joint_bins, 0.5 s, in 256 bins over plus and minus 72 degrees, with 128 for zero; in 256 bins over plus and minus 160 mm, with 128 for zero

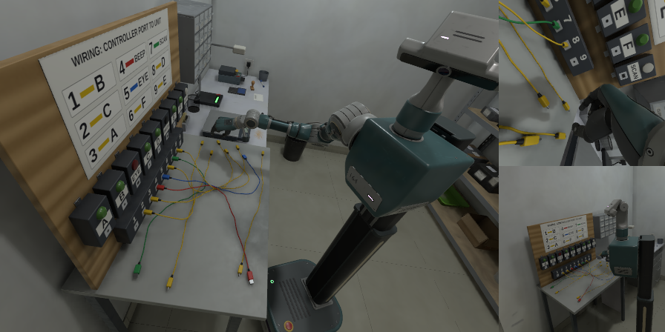R joints -31 41 43 94 42 -34 -21, 358 -660 865, 17 -48 -86, 95 -13 27, 16, tips 15 25 124, 16 69 125, 6 44 74, -10 40 66, -21 39 59. Torso joints 731. Base. Camera 610 337 1562, -32 -69 -65, -94 30 15

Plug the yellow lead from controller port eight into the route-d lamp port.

125 126 127 128 123 135 122 41 128 128 128 128 128 128 128 128 128 128 128 128 128 128 128 128 128 128 128
